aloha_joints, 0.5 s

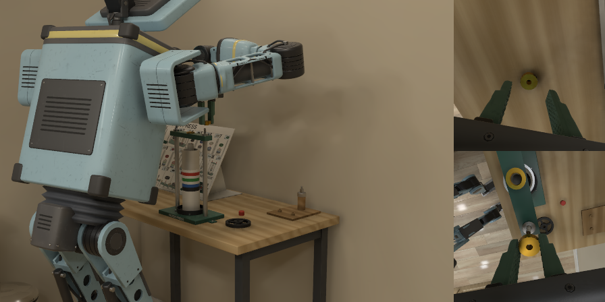R joints 121 37 -89 127 104 -91 -165, 344 -123 338, 0 0 -100, 96 -26 0, 27. L joints 99 42 -112 92 -99 62 99, 484 256 57, 0 0 -100, 71 -70 0, 49. Torso joints 470. Base. Camera -1302 -1255 570, 83 53 -16, 54 -84 0
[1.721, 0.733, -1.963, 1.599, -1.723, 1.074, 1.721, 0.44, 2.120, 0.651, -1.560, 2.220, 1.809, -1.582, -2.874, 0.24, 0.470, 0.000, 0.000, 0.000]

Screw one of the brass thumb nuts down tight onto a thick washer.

[1.721, 0.733, -1.963, 1.599, -1.723, 1.074, 1.720, 0.44, 2.098, 0.622, -1.568, 2.205, 1.783, -1.575, -2.911, 0.01, 0.470, 0.000, 0.000, 0.000]
